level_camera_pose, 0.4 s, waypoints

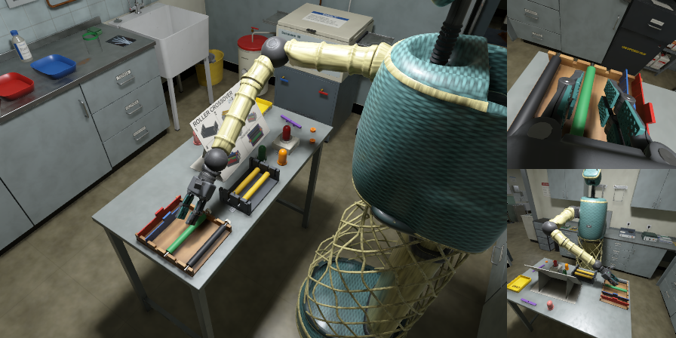R -239 997 782, -45 59 -67, -83 0 56, 36. Base. Camera 1105, 0 70 72, 100 0 0
R440749445455559433417500556036 B500500500

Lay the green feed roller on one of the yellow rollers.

R441763445
